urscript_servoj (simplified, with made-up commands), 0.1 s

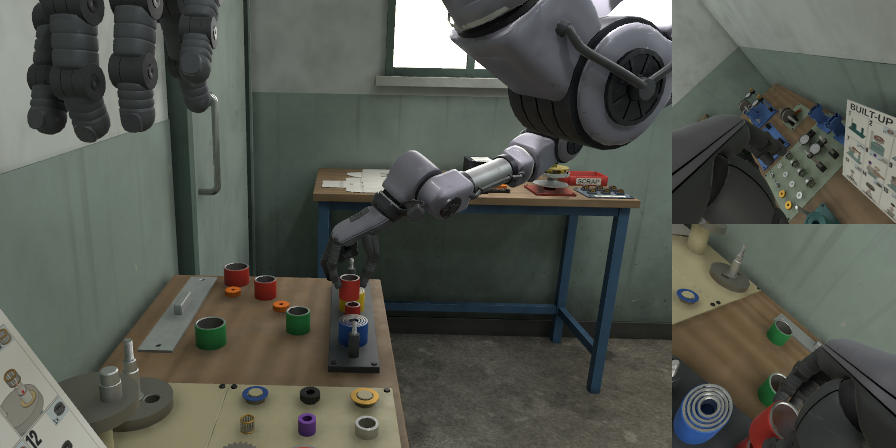R joints -43 11 122 -17 -46 42, 249 -350 102, 4 -1 -100, 92 -40 4, 30, tips 15 25 124, 22 69 125, 5 70 125, -12 43 55, -28 40 51. L joints 59 -7 78 144 110 -146, 679 185 465, 0 0 -100, -65 -76 0, 96, tips 15 12 123, 26 -105 124, 5 -106 125, -16 -106 122, -40 -102 103. Torso joints 603. Base. Camera 731 492 484, -45 -85 -27, -88 47 2
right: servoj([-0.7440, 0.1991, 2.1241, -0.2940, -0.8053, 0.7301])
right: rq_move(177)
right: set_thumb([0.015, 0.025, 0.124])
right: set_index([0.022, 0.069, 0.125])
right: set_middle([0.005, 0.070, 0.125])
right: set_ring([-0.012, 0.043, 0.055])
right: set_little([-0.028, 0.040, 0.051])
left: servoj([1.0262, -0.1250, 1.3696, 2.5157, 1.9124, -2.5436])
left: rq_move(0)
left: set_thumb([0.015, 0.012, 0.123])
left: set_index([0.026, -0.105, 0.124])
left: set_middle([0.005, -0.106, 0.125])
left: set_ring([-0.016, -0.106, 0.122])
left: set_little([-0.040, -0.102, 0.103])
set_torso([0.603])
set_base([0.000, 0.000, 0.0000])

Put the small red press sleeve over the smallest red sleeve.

right: servoj([-0.7719, 0.2103, 2.1319, -0.3025, -0.7914, 0.7516])
right: rq_move(216)
right: set_thumb([0.019, 0.063, 0.108])
right: set_index([0.020, 0.049, 0.119])
right: set_middle([0.005, 0.050, 0.117])
right: set_ring([-0.012, 0.043, 0.056])
right: set_little([-0.027, 0.039, 0.052])
left: servoj([1.0259, -0.1256, 1.3699, 2.5149, 1.9114, -2.5432])
set_base([0.000, 0.000, -0.0001])
